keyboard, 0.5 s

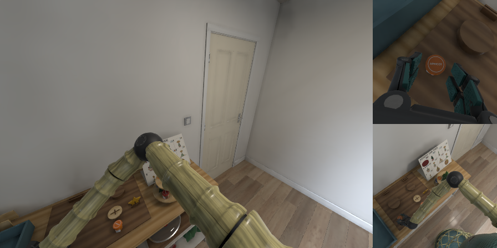R -589 752 273, -51 80 32, 53 0 85, 62. Camera 826, 0 40 92, 100 0 0

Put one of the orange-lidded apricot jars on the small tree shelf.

> a8 f26 w5
